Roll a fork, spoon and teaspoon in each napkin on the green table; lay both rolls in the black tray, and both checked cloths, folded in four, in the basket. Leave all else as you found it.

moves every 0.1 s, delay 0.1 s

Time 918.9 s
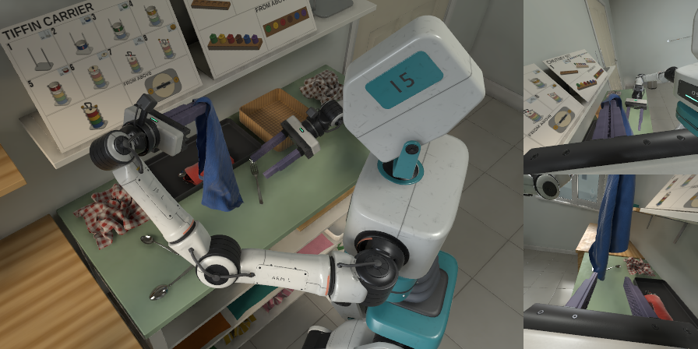C548 R503739474420537453448494585062e617730548 L472662449549529582584510446002e484698371

hold
hold
L500501499499501501500
L500502499498501502500
L501503500496500504500
L501504499494500506500
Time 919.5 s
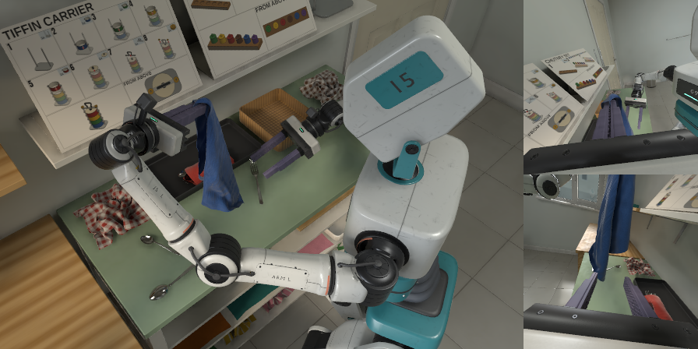C548 R503739474420537453448494585062e617730548 L471663448549531581583511446002e484697371

L501505498493500508500
L501507499492500508500e503484496
L501508498492500508500e502482494
L500507498492500509500e503482496
L500507498492501509500e504482496
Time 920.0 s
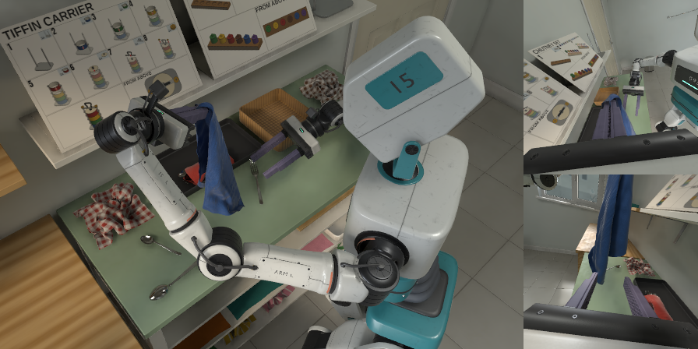C548 R503739474420537453448494585062e617730548 L472666448544548576581515444002e485689370

L501507498491501509500e506482495
L500507497491500509500e505482498
L500507498492500509500e505485498
L501507498492501509500e505485498
L500507498492500509500e505484498
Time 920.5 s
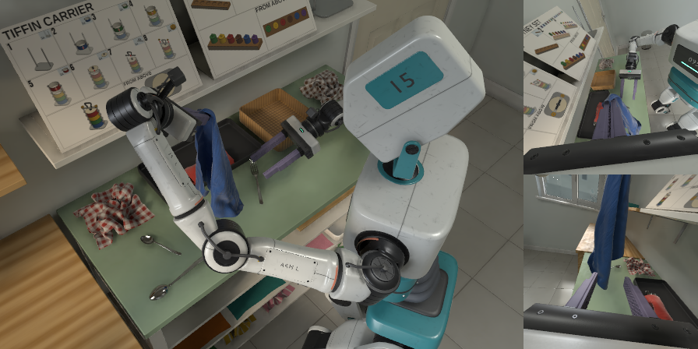C548 R503739474420537453448494585062e617730548 L472670447534567566578519440002e488680369

L500506498492500509500e506484498
L500506497492500509500e506485498
L500506497491501509500e508485499
L500506498491501509500e508485501
L500506498492501509500e507486500
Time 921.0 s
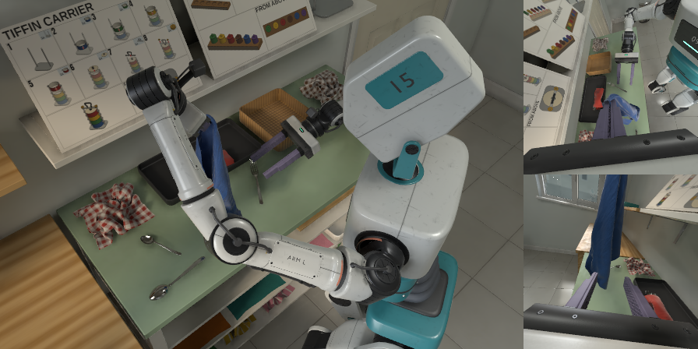C548 R503739474420537453448494585062e617730548 L472673445522581554574522436002e491671368

L500506497492500509500e508486498
L500506497492500509500e508486499
L500506497492500509500e507486500
L499505497492501509500e507488502
L499505497492501508500e507489503
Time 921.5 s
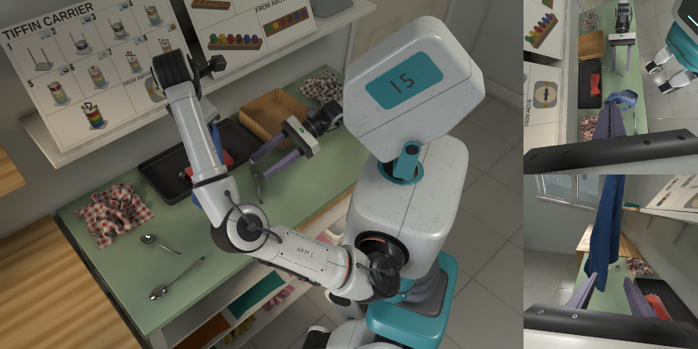C548 R503739474420537453448494585062e617730548 L472677444508591540570524432002e495664367

L500504498492500507500e508489503
L500503498494500507500e506491502
L500502499496500505500
L499502499498500503500
hold
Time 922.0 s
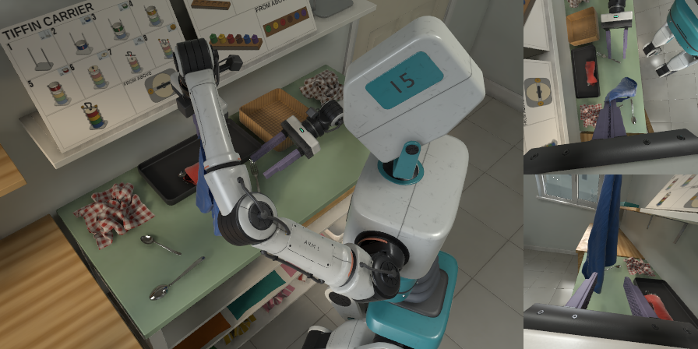C548 R503739474420537453448494585062e617730548 L472679443495596528566524429002e499659368

hold
hold
hold
hold
hold
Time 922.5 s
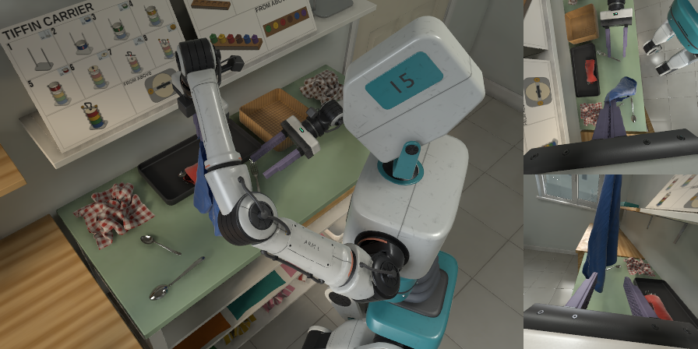C548 R503739474420537453448494585062e617730548 L472679443494596528566525429002e499659368

hold
hold
hold
L500500500499500500500
hold
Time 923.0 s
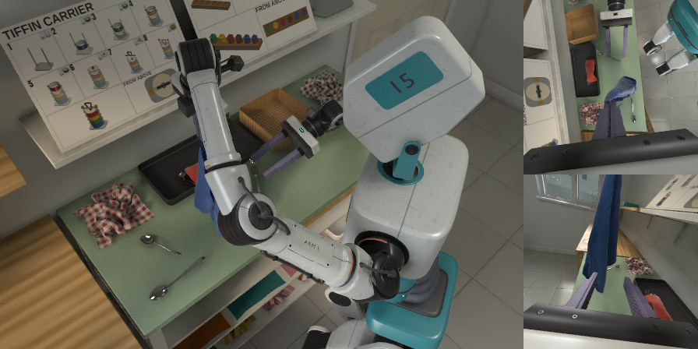C548 R503739474420537453448494585062e617730548 L472679443494596528566525429002e499659368

hold
hold
L501500500
hold
hold
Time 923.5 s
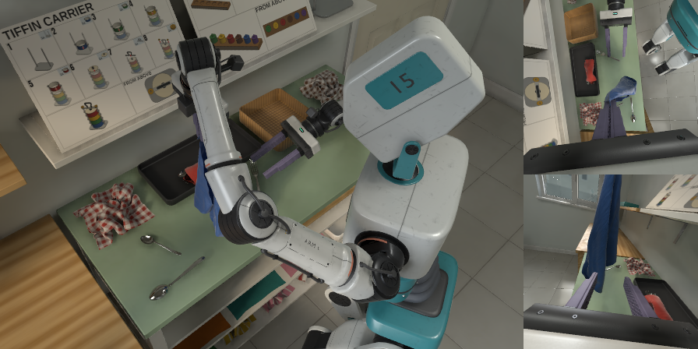C548 R503739474420537453448494585062e617730548 L472679443494596527566524428002e499659369

hold
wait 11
L500500500501498499500
L500500500501496499500
L500500500500495499500
L499500501500493498500
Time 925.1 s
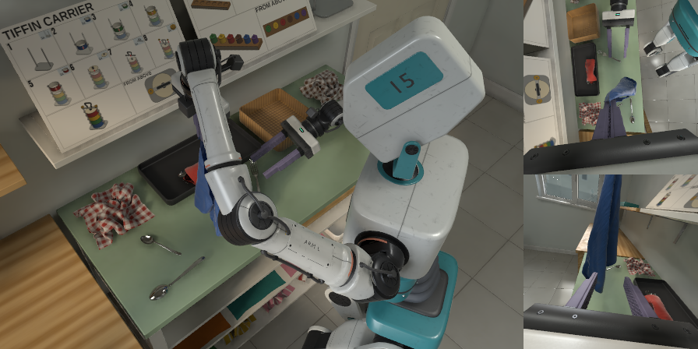C548 R503739474420537453448494585062e617730548 L472679443494596527569524431002e499659368

L499500501501491497500
L500500501501490497500
L500500501501488497500
L500500502502487497500
L500500502502486497500
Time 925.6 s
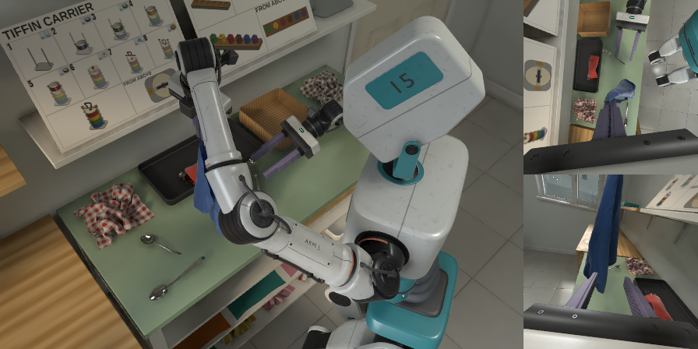C548 R503739474420537453448494585062e617730548 L472679443494596528582520446002e499659369

L499500501501485496500
L499499501501485496500
L500500502502485496500
L500500502502485496500
L500500501502485496500
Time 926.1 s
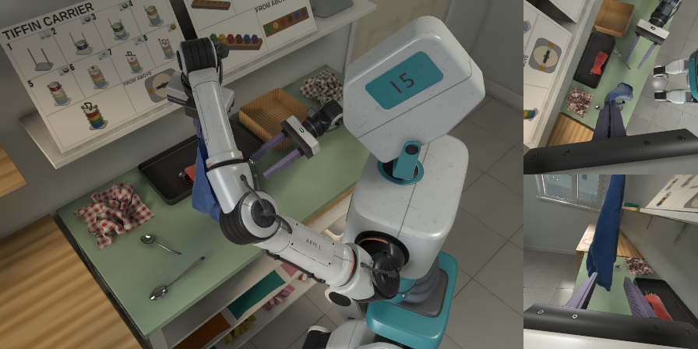C548 R503739474420537453448494585062e617730548 L472679444493596529595515472002e500658368

L500500501501486496500
L499500501501486496500e503496499
L499500502502485496500
L500499501502485496500
L500500501502485495500
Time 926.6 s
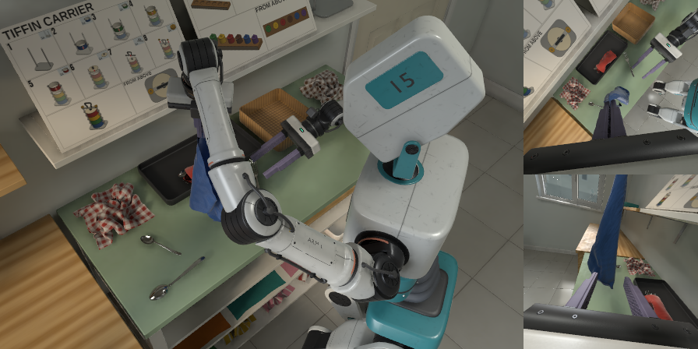C548 R503739474420537453448494585062e617730548 L471679445492595529600508500002e501657368

L500500501502485495500
L499500501501486496500
L499500502501486496500
L500500502502485496500
L500500502502485496500
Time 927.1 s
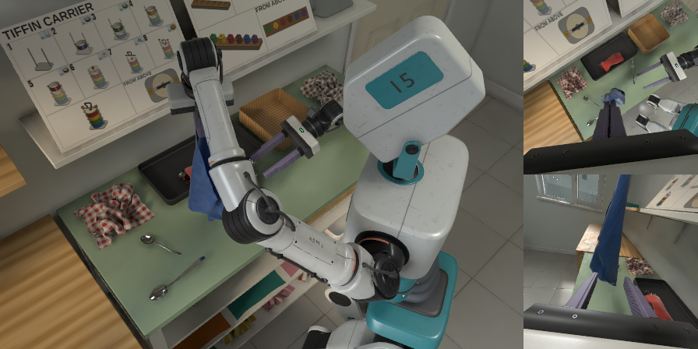C548 R503739474420537453448494585062e617730548 L471679446492595530596499528002e501656368

L500499501502486496500
L500500501502486496500
L500500501502485496500
L499500501502485495500
L499500502502486495500
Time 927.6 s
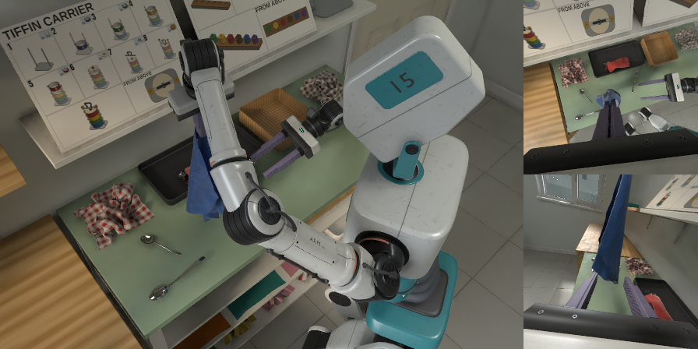C548 R503739474420537453448494585062e617730548 L471679446491595531584490554002e501656367

L499500502501486496500
L500500502501485496500
L500500502502485496500
L500500501502486496500
L500500501502487496500
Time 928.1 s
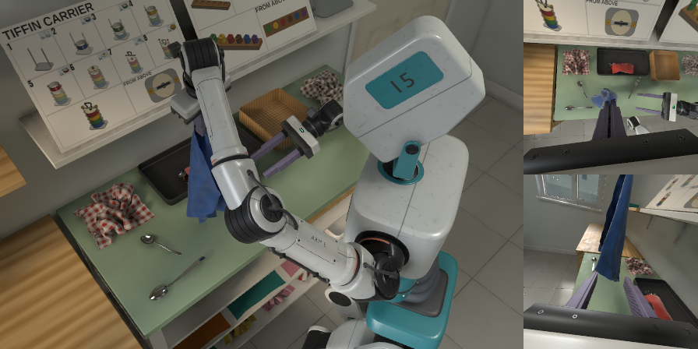C548 R503739474420537453448494585062e617730548 L471679447490594531565482574002e502655367

L500500501502488496500
L500499501501489496500e504496500
L499499501501491497500
L500500501501493498500
L500501500501494498500
